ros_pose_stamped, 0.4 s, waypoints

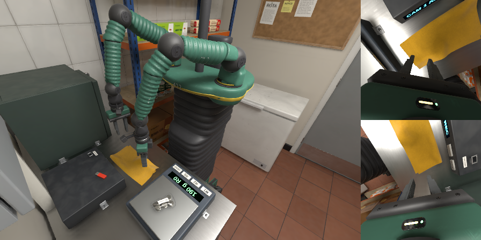R 448 -203 140, -1 0 -100, 99 -17 -1, 39. L 467 21 81, 0 0 -100, -65 -76 0, 42. Base. Camera 779 517 742, -62 -53 -58, -67 74 4
right_pose: {position: {x: 0.4481, y: -0.2028, z: 0.1404}, orientation: {x: -0.764, y: -0.645, z: 0.003, w: 0.002}}
right_gripper: {position: 0.0387}
left_pose: {position: {x: 0.4667, y: 0.0209, z: 0.0809}, orientation: {x: -0.938, y: 0.347, z: -0.001, w: 0.000}}
left_gripper: {position: 0.0417}
base: {forward: 0.0000, left: 0.0000, turn_left: 0.000}

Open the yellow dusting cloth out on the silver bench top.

right_pose: {position: {x: 0.4445, y: -0.1953, z: 0.0655}, orientation: {x: -0.710, y: -0.704, z: 0.002, w: 0.002}}
left_pose: {position: {x: 0.4645, y: -0.0076, z: 0.0712}, orientation: {x: -0.864, y: 0.503, z: -0.002, w: 0.003}}
base: {forward: 0.0001, left: 0.0001, turn_left: 0.000}
